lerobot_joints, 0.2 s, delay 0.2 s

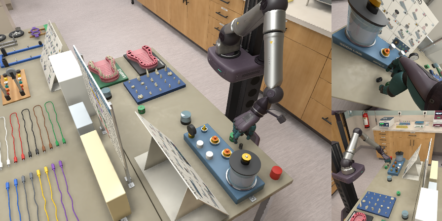R joints -92 48 -17 94 -39 41 111, 259 489 59, 0 0 -100, 100 0 0, 29, tips 15 16 124, 15 77 125, 6 44 74, -10 40 66, -21 39 60. Torso joints 677. Base. Camera 792 1080 923, -23 -70 -67, -94 35 -5
{"j1.pos": -91.8, "j2.pos": 47.5, "j3.pos": -16.6, "j4.pos": 93.5, "j5.pos": -39.2, "j6.pos": 40.7, "j7.pos": 111.3, "grip.pos": 31, "thumb_x.pos": 15.0, "thumb_y.pos": 16.0, "thumb_z.pos": 124.3, "index_x.pos": 15.0, "index_y.pos": 77.4, "index_z.pos": 125.3, "middle_x.pos": 6.5, "middle_y.pos": 43.6, "middle_z.pos": 74.0, "ring_x.pos": -10.1, "ring_y.pos": 40.2, "ring_z.pos": 65.8, "little_x.pos": -21.5, "little_y.pos": 39.0, "little_z.pos": 59.5, "t1.pos": 677.2, "forward.pos": 0.0, "left.pos": 0.0, "turn_left.pos": 0.0}

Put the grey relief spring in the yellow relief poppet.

{"j1.pos": -92.2, "j2.pos": 48.7, "j3.pos": -17.0, "j4.pos": 93.8, "j5.pos": -39.8, "j6.pos": 39.2, "j7.pos": 112.3, "grip.pos": 29, "thumb_x.pos": 15.0, "thumb_y.pos": 18.6, "thumb_z.pos": 124.3, "index_x.pos": 14.9, "index_y.pos": 74.8, "index_z.pos": 125.3, "middle_x.pos": 6.5, "middle_y.pos": 43.7, "middle_z.pos": 73.9, "ring_x.pos": -10.1, "ring_y.pos": 40.0, "ring_z.pos": 65.9, "little_x.pos": -20.7, "little_y.pos": 39.4, "little_z.pos": 58.9, "t1.pos": 677.2, "forward.pos": 0.0, "left.pos": 0.0, "turn_left.pos": 0.0}
